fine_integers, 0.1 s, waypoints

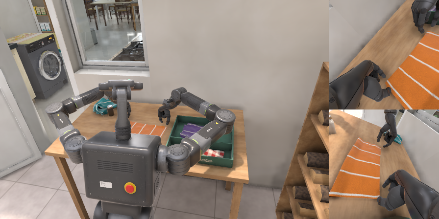R 552 -64 798, -20 0 -98, 49 87 -10, 17, tips 15 25 125, 15 69 126, 7 44 74, -10 40 66, -21 39 59. L 579 200 800, -29 -4 -96, -85 46 24, 18, tips 15 -24 124, 15 -70 125, 7 -44 74, -10 -40 66, -21 -39 59. Base. Camera -551 -347 1605, 82 21 -53, 20 -98 -6
55215,-6422,79823,-7644,-28408,777,1678,1497,2472,12450,1495,6933,12578,662,4365,7391,-964,4046,6610,-2149,3944,5947,57872,19979,80012,14872,-24440,-1728,1782,1533,-2389,12432,1502,-6970,12537,662,-4371,7405,-984,-4014,6608,-2137,-3883,5932,0,0,0

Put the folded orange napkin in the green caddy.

55379,-6347,80305,-7605,-28503,760,2956,1503,1501,12458,1490,7850,12526,657,4365,7401,-966,4052,6556,-2085,3944,5789,57895,19927,80639,14408,-24843,-1635,3135,1540,-1266,12427,1496,-8131,12534,650,-4369,7320,-986,-4019,6624,-2082,-3961,5876,-78,0,0
